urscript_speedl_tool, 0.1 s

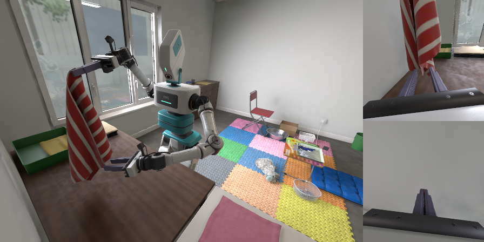R -422 89 628, -52 26 -82, -84 0 54, 2. L -331 510 585, -95 26 20, 20 0 98, 41. Base. Camera 1478, 1 41 91, 100 -3 0

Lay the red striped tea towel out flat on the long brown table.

speedl(in_tool([0.000, 0.000, 0.000, 0.00, 0.00, 0.00]), a=5) # right
rq_move(246) # right
speedl(in_tool([0.000, -0.004, 0.079, 0.00, 0.00, 0.00]), a=5) # left
rq_move(173) # left
set_base([0.000, 0.000, 0.00])
